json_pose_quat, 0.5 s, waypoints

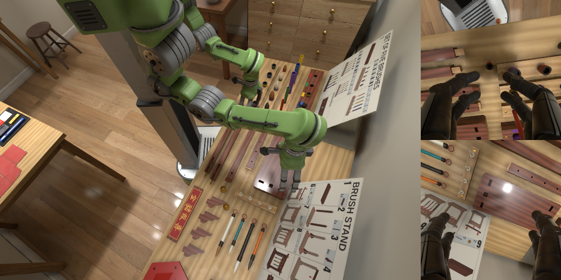R 412 -400 177, 0 0 -100, 0 100 0, 126, tips 18 -74 147, 18 74 147, -18 74 147, -18 -74 147. L 307 -51 70, 1 1 -100, 54 84 1, 35, tips 18 26 147, 18 -26 147, -18 -25 147, -18 25 147. Base. Camera 279 -664 866, -16 47 -87, 99 7 -15
{"right": {"position": [0.412, -0.400, 0.177], "rotation": [0.001, 0.000, -1.000, 0.000], "gripper": 0.126, "thumb": [0.018, -0.074, 0.147], "index": [0.018, 0.074, 0.147], "middle": [-0.018, 0.074, 0.147], "ring": [-0.018, -0.074, 0.147]}, "left": {"position": [0.307, -0.051, 0.070], "rotation": [0.002, 0.281, 0.960, 0.006], "gripper": 0.035, "thumb": [0.018, 0.026, 0.147], "index": [0.018, -0.026, 0.147], "middle": [-0.018, -0.025, 0.147], "ring": [-0.018, 0.025, 0.147]}, "base": [0.000, 0.000, 0.000]}

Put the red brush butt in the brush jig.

{"right": {"rotation": [0.000, 0.000, -1.000, 0.000]}, "left": {"position": [0.302, -0.051, 0.023], "rotation": [0.000, 0.282, 0.959, 0.000]}}
